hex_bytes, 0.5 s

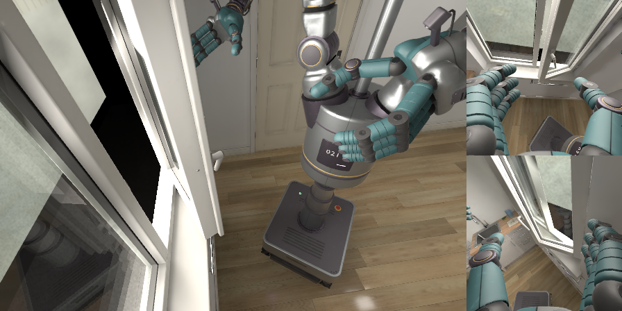R -105 313 880, -36 32 -88, -85 27 45, 202, tips 0 -119 232, 37 116 235, 0 116 235, -37 116 235. L 209 284 401, -85 53 0, -11 -17 98, 143, tips 0 92 232, 37 -79 235, 0 -79 235, -37 -79 235. Camera 1810, -4 70 71, 100 5 0

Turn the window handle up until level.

7FF8017FE7FF8008000008008008008008008008008008008008008007E1854C388646587427E08007348038008F47FF8008F47FF8008F47FF
